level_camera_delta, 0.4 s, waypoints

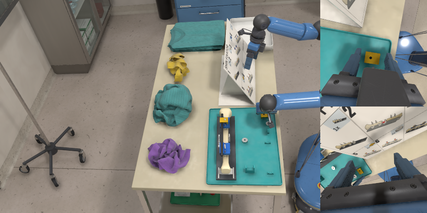R 244 1286 1483, -22 97 -6, 47 16 87, 94. L 283 1462 1296, 6 84 53, 99 0 -12, 59. Base. Camera 1504, -12 71 69, 99 17 0

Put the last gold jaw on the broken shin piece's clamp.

R500500500 L500517500500500500500 B500500500
